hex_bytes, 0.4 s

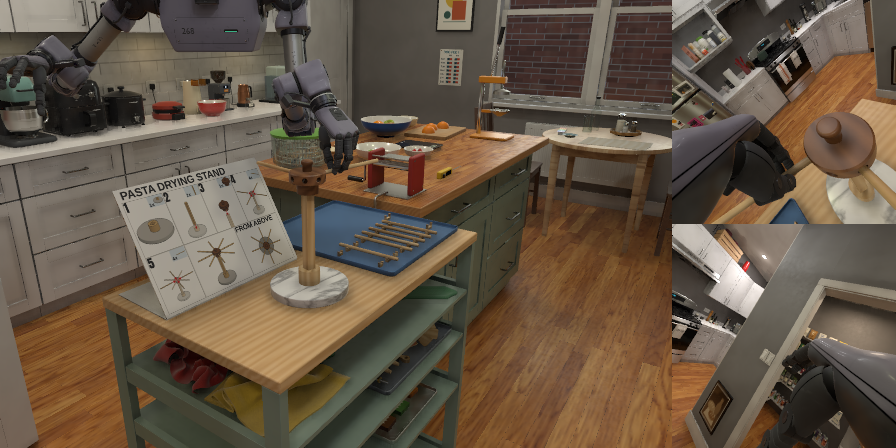R -700 141 1225, 10 78 -62, -9 -61 -79, 96, tips 15 -12 123, 26 105 124, 5 106 125, -16 106 122, -40 102 103. L -4 300 1212, -1 100 -1, -63 0 78, 5, tips 15 -36 124, 21 -56 126, 5 -56 125, -12 -42 56, -28 -40 51. Base. Camera 592, 0 34 94, 100 0 0

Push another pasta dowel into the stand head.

8008008008008008000008008008008008008008008008008008008008008008008D77FA806800800800FFF800800800800800800800800800800800800800800800800800800
